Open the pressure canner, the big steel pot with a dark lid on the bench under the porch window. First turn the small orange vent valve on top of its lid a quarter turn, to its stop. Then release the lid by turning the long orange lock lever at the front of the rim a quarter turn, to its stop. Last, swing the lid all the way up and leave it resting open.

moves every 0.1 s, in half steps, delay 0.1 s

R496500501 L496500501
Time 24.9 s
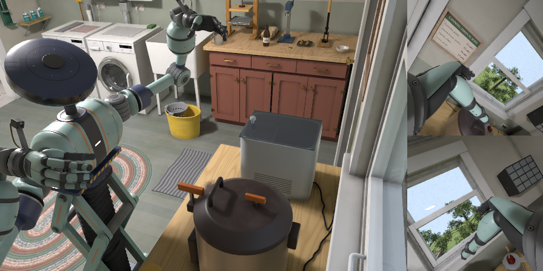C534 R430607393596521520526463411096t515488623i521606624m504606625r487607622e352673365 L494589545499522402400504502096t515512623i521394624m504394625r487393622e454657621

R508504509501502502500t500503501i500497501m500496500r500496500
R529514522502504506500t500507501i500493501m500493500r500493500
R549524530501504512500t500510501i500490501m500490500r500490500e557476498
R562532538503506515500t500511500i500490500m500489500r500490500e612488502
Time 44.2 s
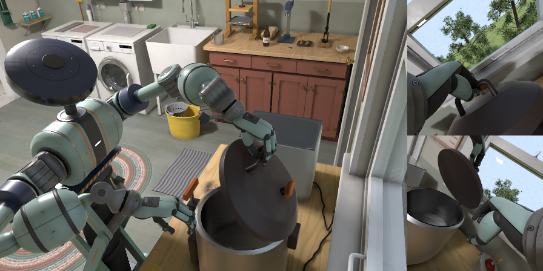C534 R473670404541591497591459498041t515519624i521575626m504576626r488575622e355647366 L527640432518597487413522544000t517455623i524448624m506455622r488452621e460620524

R534510576 L493492504t499500500i498499500m499499500
R544508591e606464523 Lt499500500i499499500m500498500r500498500
R551504595499500498500e619464534 L493494507m500498500
R557496589e619470541 Lt499502499i500498499m500495500r500496500
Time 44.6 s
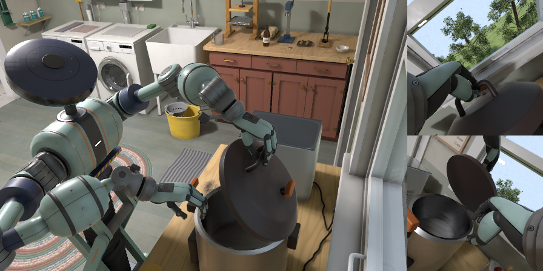C534 R482672421541591498591459499041t515519624i521575626m504576626r488575622e370642369 L527640432518597486413522544000t516458623i522445625m505454622r488450621e460620524

R555488572501500497500e603478542 Lt499508500i500493500m499489501r500496498
R550482551e581484539 L492496506t498514501i500488501m499482502r499480501e502528470
R537482531e559490531 Lt498518500i499486501m499481501r500487500
R524484515 Lt499512501m500487502r500486501
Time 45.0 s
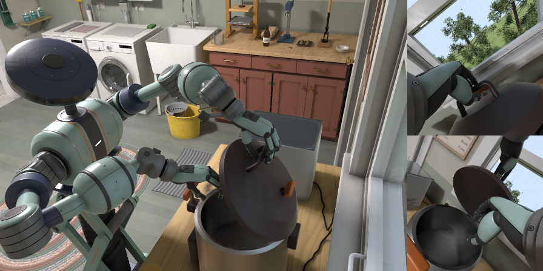C534 R496670435541591498591459499041t515519624i521575626m504576626r488575622e391634378 L527639432519597486413523544021t515471624i522434625m504436624r487434621e461620524

R512488507 Lt500505500m500494501r500495500
R501494502 Li500500501
Li500501500
hold
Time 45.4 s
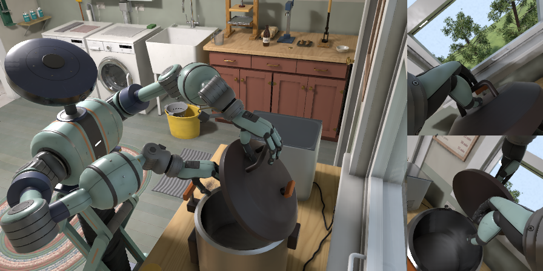C534 R498668436542591498591458498041t515519624i521575626m504576626r488575622e393634379 L527639432519597486413523544031t515476624i521430626m504430625r487430621e461620524

L492496506t500502501i500498500m500498500r500498500
L489476509500504500500t500506500i500494500m500495500r500495500
L486452519497506499500t500509500i500491500m500492500r500491500
L473438542496510501500t500508500i500492500m500492500r500492500
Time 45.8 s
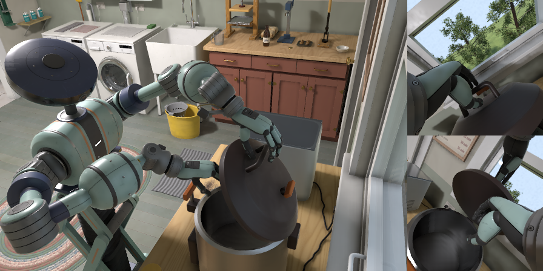C534 R498668435542591498591458499041t515519624i521575626m504576626r488575622e392634379 L526634433518597485414523546041t515481624i521425625m504425625r487425621e460619525

L456436563496512501500
L447454576493512500500
L441478580494512502500i500499500m500499500e520494592
L436502581497510502500e518502596
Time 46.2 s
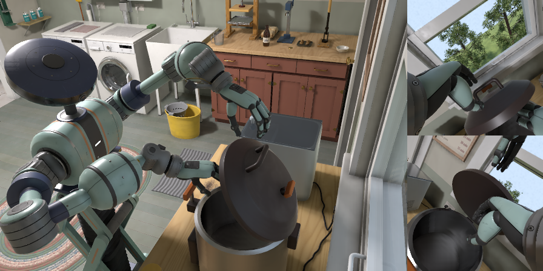C534 R497668436542591498591458499041t515519624i521575626m504576626r488575622e392634379 L516624448517596480419525552051t514486624i521420625m504420625r487420621e463613547

L432522579497510502500e518514599
L432538574495512503500e518528596
L434554570497512502500e517538587
L438570563497512502500e517546575
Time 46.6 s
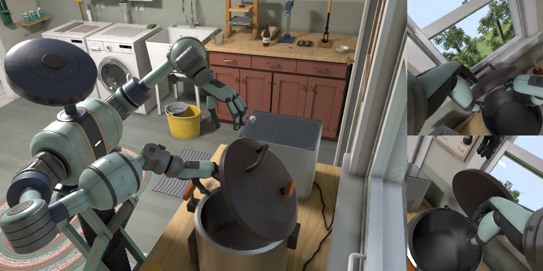C534 R497668435542591498591458499041t515519624i521575626m504576626r488575622e392634379 L504630463515596475422527557052t515486624i521420625m504420625r487420621e465614566

L444582549495512503500e516550564
L452594537497512502500
L459598522497510502500
L468604509497510502500
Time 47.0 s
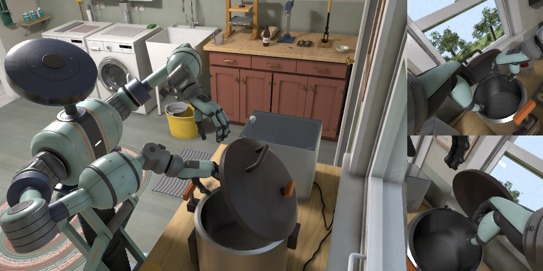C534 R497668436542591498591458499041t515519624i521575626m504576626r488575622e392634379 L492652473512595470428529563052t515486624i521420625m504420625r487420621e467626586

L477606501497512502500e524558508
L484608494497512502500e526558495
L490606485497510502500e530564487
L494604480496510501500e531568477
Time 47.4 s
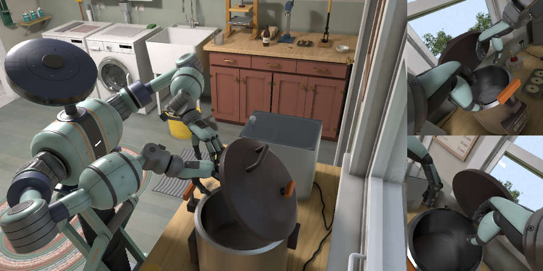C534 R497668436542591498591458499041t515519624i521575626m504576626r488575622e392634379 L489673472509594467433530568052t515486624i521420625m504420625r487420621e470634589

L497606478496510501500e528570474
L499598481496508501500e524566475
L501582487497508499500e518560481
L500566493498506501500
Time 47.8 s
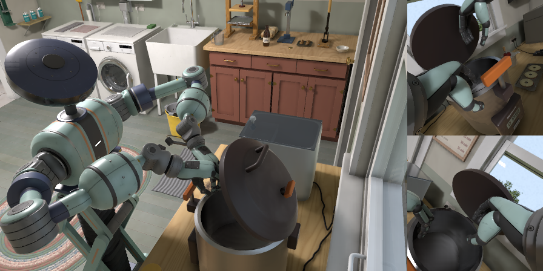C534 R498668436542591498591458499041t515519624i521575626m504576626r488575622e392634379 L490697467506593464438532572052t515486624i521420625m504420625r487420621e476651585

L499550498498504501500
L491528508
L482510519
L482500517
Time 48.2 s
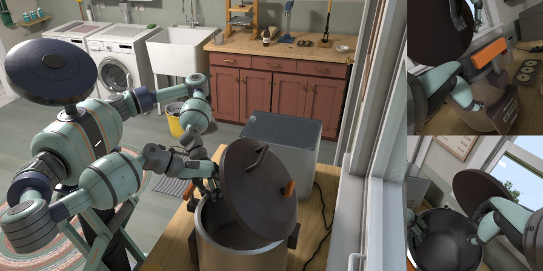C534 R498668436542591498591458499041t515519624i521575626m504576626r488575622e392634379 L489704467505593463439532573052t515486624i521419625m504420625r487420621e476656586

L487498509
Li500506500
L490498507i500507500m500504500r501503500
Li500508500m500505499
